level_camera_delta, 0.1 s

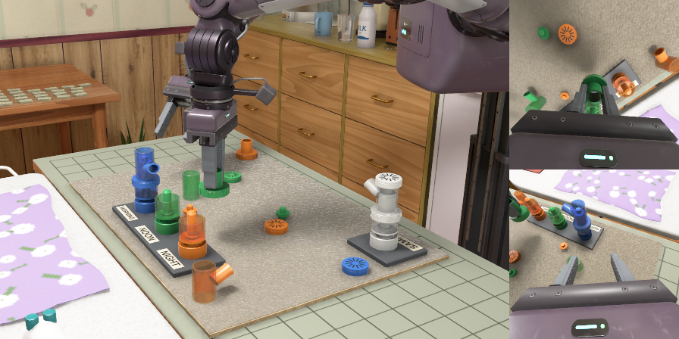R -154 388 1248, -36 67 -65, -87 0 49, 58. L -63 389 1012, 0 100 -1, -28 0 -96, 25. Base. Camera 1371, 0 35 94, 100 -1 0

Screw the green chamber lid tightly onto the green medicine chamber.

R512510447487507508500 L466488508500459500494 B500500500
